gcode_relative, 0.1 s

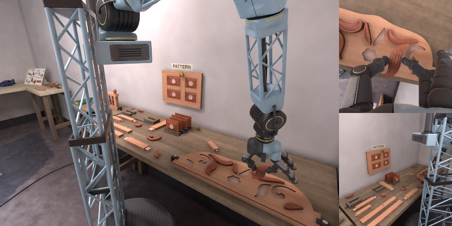R 579 -313 107, 26 21 -94, 77 -63 8, 32, tips 0 -29 176, 30 111 168, 0 26 178, -30 110 168. Camera 85 -830 584, 20 92 -35, 98 -22 -2

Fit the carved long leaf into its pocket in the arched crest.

G91 G1 X1.5 Y-6.2 Z-12.7 A1.0 B0.7 C1.6 S17.4
